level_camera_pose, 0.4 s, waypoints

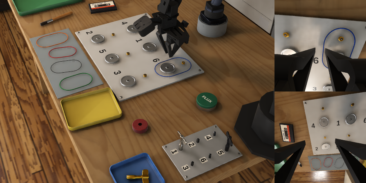R -64 560 1070, -2 100 3, 40 3 -92, 66. L 86 683 906, -3 100 0, 45 1 -89, 22. Camera 708, -1 68 73, 100 2 0
R484640517498600503540503408066 L521671476497600500545501411022

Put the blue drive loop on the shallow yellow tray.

L520673474498600501544501410022
